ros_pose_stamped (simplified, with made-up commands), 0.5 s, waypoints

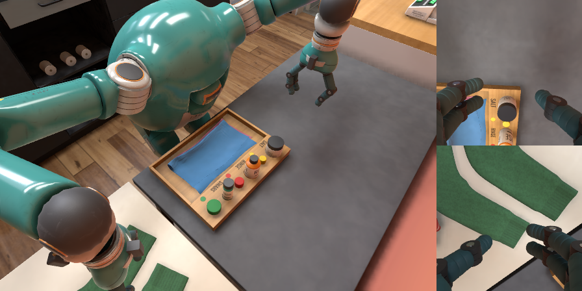R 422 -484 141, 0 -1 -100, -78 62 -1, 38, tips 0 -28 145, 12 27 146, -12 27 146. L 420 111 179, 0 -1 -100, 100 -2 0, 59, tips 0 39 145, 12 -37 146, -12 -38 146. Base. Camera 613 -461 654, -41 46 -79, 74 68 1
right_pose: {position: {x: 0.4220, y: -0.4841, z: 0.1412}, orientation: {x: 0.435, y: -0.900, z: 0.005, w: 0.004}}
right_gripper: {position: 0.0384}
right_thumb: {thumb_x: 0.0000, thumb_y: -0.0282, thumb_z: 0.1448}
right_index: {index_x: 0.0115, index_y: 0.0274, index_z: 0.1462}
right_middle: {middle_x: -0.0115, middle_y: 0.0272, middle_z: 0.1465}
left_pose: {position: {x: 0.4198, y: 0.1112, z: 0.1786}, orientation: {x: 0.715, y: 0.699, z: -0.001, w: 0.002}}
left_gripper: {position: 0.0591}
left_thumb: {thumb_x: 0.0000, thumb_y: 0.0386, thumb_z: 0.1448}
left_index: {index_x: 0.0115, index_y: -0.0373, index_z: 0.1462}
left_middle: {middle_x: -0.0115, middle_y: -0.0378, middle_z: 0.1463}
base: {forward: 0.0000, left: 0.0000, turn_left: 0.000}

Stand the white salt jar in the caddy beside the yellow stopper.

right_pose: {position: {x: 0.4221, y: -0.4842, z: 0.1411}, orientation: {x: 0.435, y: -0.900, z: 0.006, w: 0.004}}
right_thumb: {thumb_x: 0.0000, thumb_y: -0.0288, thumb_z: 0.1448}
right_index: {index_x: 0.0115, index_y: 0.0272, index_z: 0.1462}
right_middle: {middle_x: -0.0115, middle_y: 0.0278, middle_z: 0.1464}
left_pose: {position: {x: 0.4191, y: 0.1122, z: 0.1798}, orientation: {x: 0.715, y: 0.700, z: 0.000, w: 0.001}}
left_gripper: {position: 0.0601}
left_thumb: {thumb_x: 0.0000, thumb_y: 0.0389, thumb_z: 0.1448}
left_index: {index_x: 0.0115, index_y: -0.0377, index_z: 0.1462}
left_middle: {middle_x: -0.0115, middle_y: -0.0382, middle_z: 0.1464}
base: {forward: -0.0001, left: 0.0000, turn_left: 0.000}
